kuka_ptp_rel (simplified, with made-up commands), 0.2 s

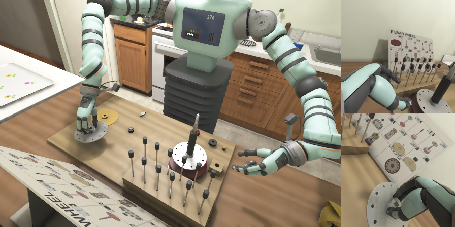R joints 91 42 -112 73 -115 30 -129, 621 -153 80, -1 5 -100, 98 21 0, 21, tips 13 22 105, 18 55 105, 4 57 106. L joints 28 56 -16 72 133 -64 17, 540 327 144, -4 -84 -54, -100 5 -1, 25, tips 13 -13 105, 13 -65 106, 5 -36 62. Torso joints 341. Base. Camera 914 287 541, -71 -34 -62, -48 87 7

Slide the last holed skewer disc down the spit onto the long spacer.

R: PTP_REL {A1 4.00, A2 -1.57, A3 0.45, A4 4.06, A5 -2.39, A6 3.74, A7 3.16}
R: GRIP(6.0)
R: SET_thumb({thumb_x 0.3, thumb_y 1.6, thumb_z -0.7})
R: SET_index({index_x 0.4, index_y -1.2, index_z -0.1})
R: SET_middle({middle_x 0.6, middle_y -1.1, middle_z -0.5})
L: PTP_REL {A1 0.08, A2 -1.95, A3 2.15, A4 -6.44, A5 5.38, A6 -3.90, A7 -2.19}
L: GRIP(25.5)
